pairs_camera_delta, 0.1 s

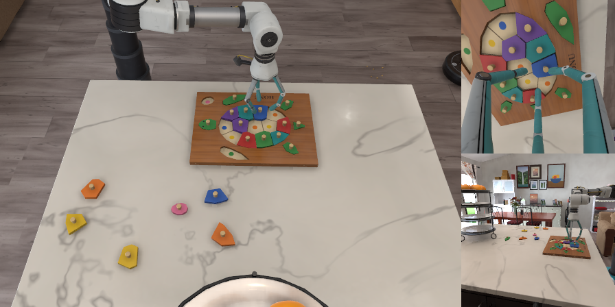R 102 -158 1295, 2 59 81, 74 -55 39, 50, tips 0 -32 199, 27 16 200, -27 16 199. Base. Camera 1013, 0 -60 -80

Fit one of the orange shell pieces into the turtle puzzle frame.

position x=-78 y=+33 z=-24 rotation rx=+0.3 ry=-0.2 rz=+0.1 grip=+1 thumb thumb_x=+0 thumb_y=+1 thumb_z=+0 index index_x=+0 index_y=+0 index_z=+0 middle middle_x=+0 middle_y=+0 middle_z=+0 | base forward=+0 left=+0 turn_left=+0.0
